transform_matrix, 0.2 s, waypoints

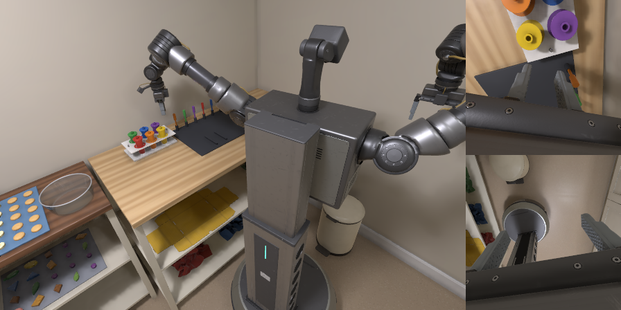R 426 -311 272, 0 0 -100, 0 -100 0, 110. L 45 785 186, -1 1 -100, 63 78 0, 37. Base. Camera -635 -289 754, 60 54 -59, 63 -77 -7
right matrix: 1.000 0.000 0.001 0.426 0.000 -1.000 0.000 -0.311 0.001 0.000 -1.000 0.272; gripper: 0.110
left matrix: -0.778 0.629 -0.007 0.045 0.629 0.778 0.006 0.785 0.009 0.000 -1.000 0.186; gripper: 0.037
base: 0.000 0.000 0.000

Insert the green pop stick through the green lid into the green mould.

right matrix: 1.000 0.000 0.000 0.427 0.000 -1.000 0.000 -0.310 0.000 0.000 -1.000 0.272
left matrix: -0.778 0.628 -0.007 0.101 0.628 0.778 0.004 0.797 0.008 -0.001 -1.000 0.183
